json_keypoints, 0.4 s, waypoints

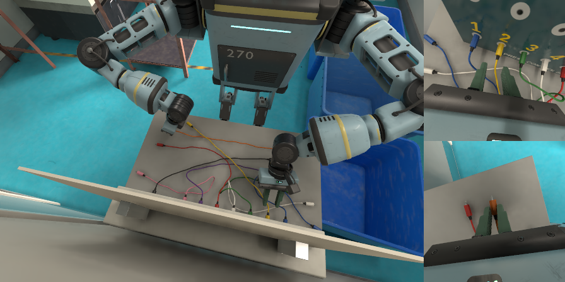R 317 -312 51, -4 -47 -88, -100 7 1, 13. L 546 137 93, 60 5 -80, 10 -99 1, 30. Base. Camera 675 -15 765, -42 -12 -90, -21 98 -3
{"right": {"points": [322.3, -255.1, 156.2, 333.7, -313.0, 50.5, 301.2, -310.8, 50.8]}, "left": {"points": [474.7, 130.9, 188.9, 548.8, 112.2, 93.1, 543.8, 161.5, 92.4]}, "base": [0.0, 0.0, 0.000]}

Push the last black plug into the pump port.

{"right": {"points": [358.6, -230.8, 180.7, 387.9, -280.5, 74.9, 369.1, -287.8, 75.1]}, "left": {"points": [438.1, 109.1, 194.4, 509.7, 118.7, 95.5, 484.6, 161.4, 93.9]}, "base": [0.1, 0.0, 0.000]}
